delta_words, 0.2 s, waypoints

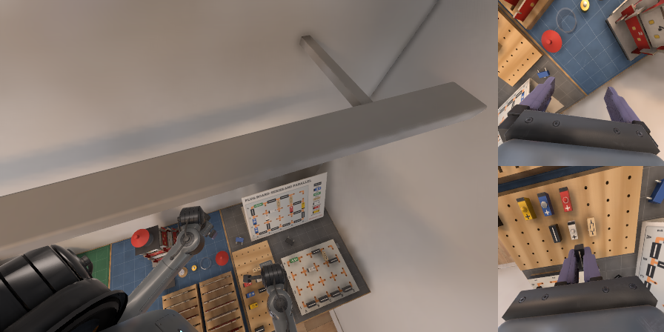R 79 922 -22, -1 100 0, -30 0 95, 15. L -194 832 152, 0 100 0, -84 0 54, 94. Base. Camera 1020, 0 87 49, 100 0 0

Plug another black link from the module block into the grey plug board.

R right 61 tipaway 0 close 15 L right 0 B500500500
